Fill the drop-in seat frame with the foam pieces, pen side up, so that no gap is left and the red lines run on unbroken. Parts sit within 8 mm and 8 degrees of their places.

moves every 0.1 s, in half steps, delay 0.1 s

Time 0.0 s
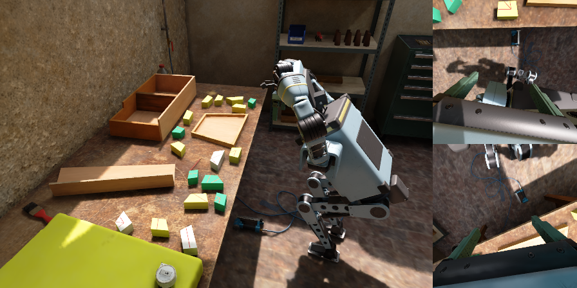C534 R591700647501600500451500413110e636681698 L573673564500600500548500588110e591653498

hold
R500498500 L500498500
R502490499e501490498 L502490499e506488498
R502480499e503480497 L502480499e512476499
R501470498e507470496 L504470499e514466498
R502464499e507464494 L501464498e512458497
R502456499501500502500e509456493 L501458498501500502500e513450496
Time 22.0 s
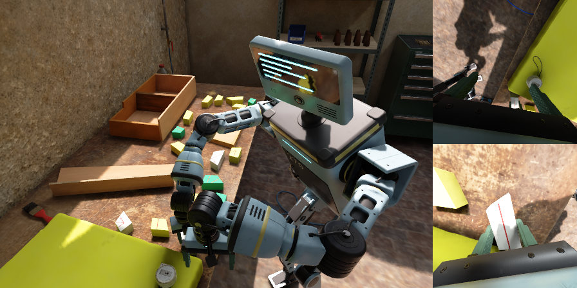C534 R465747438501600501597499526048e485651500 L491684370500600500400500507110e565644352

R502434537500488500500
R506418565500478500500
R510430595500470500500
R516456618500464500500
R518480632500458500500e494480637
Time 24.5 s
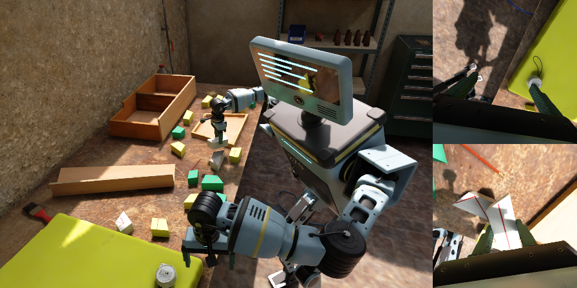C534 R497728589501600500462500593047e572665612 L491684370500600500400500507110e565644352

R546502626502456499500e552490492
R546500626500456500500e539490491
R547500626500456500500e528490494
R550500627502456501500e518490497
R551500625502454501500e510496497
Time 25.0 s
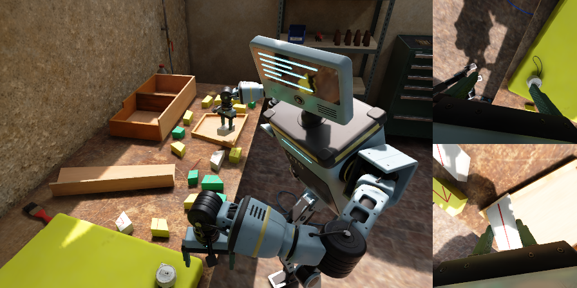C534 R510728624501600500429501571047e585662610 L491684370500600500400500507110e565643352

R550500621502456499500e498496501
R549500615502458499500e487498504
R539498595502466499500e481498505
R531502574502474499500
R516500543500482500500
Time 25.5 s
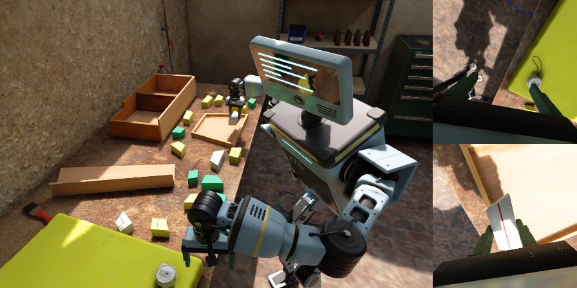C534 R525727658501600500407501536047e584662611 L491684370500600500400500507110e565644352

R508500521
R502500508502496499500
hold
hold
hold
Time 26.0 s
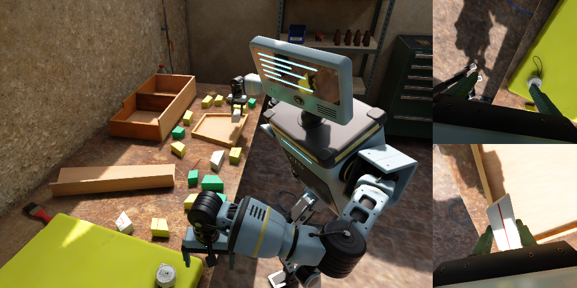C534 R527727665501600500404501528047e582661611 L491684370500600500400500507110e565644352

hold
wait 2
R498508501500502500500
R498514501499504498500
R498524501
R498530499
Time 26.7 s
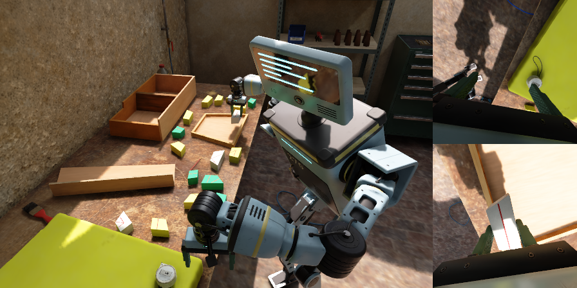C534 R527729665502600501404501530047e581662611 L491684370500600500400500507110e565644352

R500534500
R500534500
R500532500e495522497
R500528500
R502528499
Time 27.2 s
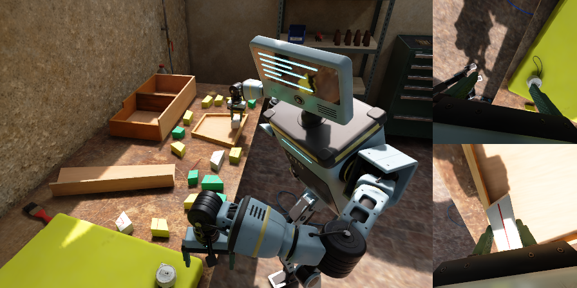C534 R527737665502600501404502529047e579666611 L491684370500600500400500507110e565644352

R502526499
R500520500
R500512500500500500511
hold
hold
